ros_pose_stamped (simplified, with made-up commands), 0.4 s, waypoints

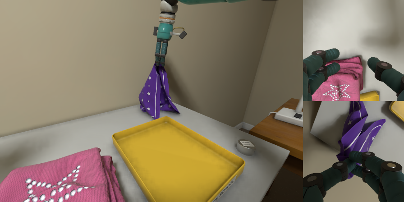R 640 -416 247, 22 -3 -98, -59 79 -15, 0, tips 0 -5 144, 12 2 145, -12 2 146. L 418 178 225, 18 -1 -98, 97 -17 18, 40, tips 0 30 145, 12 -28 147, -12 -27 147. Base. Head -34 20. Camera 185 -53 279, 77 -53 -34, -57 -82 0
right_pose: {position: {x: 0.6403, y: -0.4157, z: 0.2473}, orientation: {x: -0.319, y: 0.941, z: -0.048, w: 0.099}}
right_gripper: {position: 0.0000}
right_thumb: {thumb_x: 0.0000, thumb_y: -0.0050, thumb_z: 0.1444}
right_index: {index_x: 0.0115, index_y: 0.0017, index_z: 0.1454}
right_middle: {middle_x: -0.0115, middle_y: 0.0024, middle_z: 0.1464}
left_pose: {position: {x: 0.4183, y: 0.1776, z: 0.2247}, orientation: {x: 0.761, y: 0.642, z: 0.067, w: 0.063}}
left_gripper: {position: 0.0403}
left_thumb: {thumb_x: 0.0000, thumb_y: 0.0295, thumb_z: 0.1455}
left_index: {index_x: 0.0115, index_y: -0.0283, index_z: 0.1469}
left_middle: {middle_x: -0.0115, middle_y: -0.0275, middle_z: 0.1467}
base: {forward: 0.0000, left: 0.0000, turn_left: 0.000}
head: {pan: -0.601, tilt: 0.350}

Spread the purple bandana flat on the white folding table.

right_pose: {position: {x: 0.6460, y: -0.3956, z: 0.2915}, orientation: {x: -0.342, y: 0.926, z: -0.081, w: 0.134}}
right_thumb: {thumb_x: 0.0000, thumb_y: 0.0228, thumb_z: 0.1263}
right_index: {index_x: 0.0115, index_y: -0.0182, index_z: 0.1334}
right_middle: {middle_x: -0.0115, middle_y: -0.0206, middle_z: 0.1327}
left_pose: {position: {x: 0.4183, y: 0.1777, z: 0.2246}, orientation: {x: 0.761, y: 0.642, z: 0.067, w: 0.063}}
left_gripper: {position: 0.0409}
left_thumb: {thumb_x: 0.0000, thumb_y: 0.0305, thumb_z: 0.1454}
left_index: {index_x: 0.0115, index_y: -0.0284, index_z: 0.1469}
left_middle: {middle_x: -0.0115, middle_y: -0.0278, middle_z: 0.1468}
